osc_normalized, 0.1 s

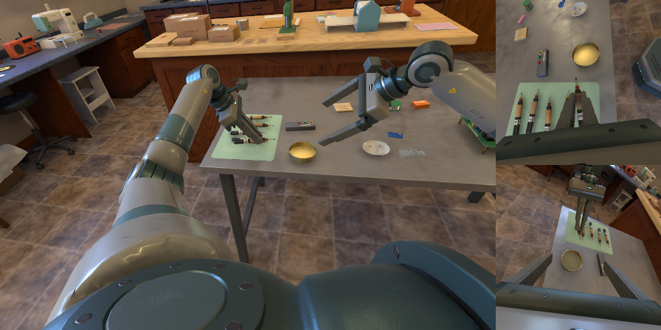R 685 38 147, 41 61 -68, 91 -23 33, 128. L 759 234 57, 13 -50 -86, -99 0 -15, 14. Camera 77 205 526, 76 8 -65, 2 -99 -10

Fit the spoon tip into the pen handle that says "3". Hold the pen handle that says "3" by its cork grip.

[-0.009, -0.012, 0.004, -0.009, -0.001, -0.011, -1.00, 0.000, -0.001, -0.043, 0.000, 0.000, 0.000, 1.00]
